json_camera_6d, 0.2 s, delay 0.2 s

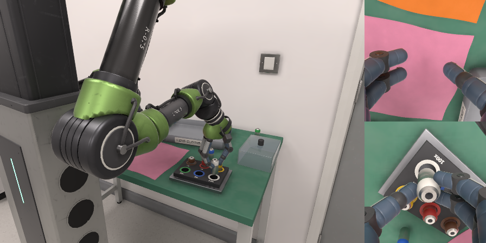R 107 129 755, 0 94 35, -94 12 -31, 14, tips 0 -15 145, 12 17 146, -12 16 146. L -208 10 1003, 0 94 34, 41 -31 86, 39, tips 0 29 145, 12 -27 146, -12 -28 146. Base. Camera 469, 0 -94 -35
{"right": {"position": [0.107, 0.129, 0.755], "rotation": [0.335, 0.328, -0.883, -0.942, 0.118, -0.313], "gripper": 0.014, "thumb": [0.000, -0.015, 0.145], "index": [0.012, 0.017, 0.146], "middle": [-0.012, 0.016, 0.146]}, "left": {"position": [-0.208, 0.010, 1.003], "rotation": [-0.912, -0.137, 0.385, 0.409, -0.315, 0.857], "gripper": 0.039, "thumb": [0.000, 0.029, 0.145], "index": [0.012, -0.027, 0.146], "middle": [-0.012, -0.028, 0.146]}, "base": [0.000, 0.000, 0.000]}

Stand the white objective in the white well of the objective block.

{"right": {"position": [0.106, 0.131, 0.755], "rotation": [0.335, 0.327, -0.884, -0.942, 0.117, -0.314], "gripper": 0.001, "thumb": [0.000, -0.003, 0.140], "index": [0.012, 0.006, 0.141], "middle": [-0.012, 0.007, 0.142]}, "left": {"position": [-0.208, 0.010, 1.003], "rotation": [-0.912, -0.137, 0.385, 0.409, -0.314, 0.857], "gripper": 0.040, "thumb": [0.000, 0.029, 0.145], "index": [0.012, -0.028, 0.146], "middle": [-0.012, -0.028, 0.146]}, "base": [0.000, 0.000, 0.000]}
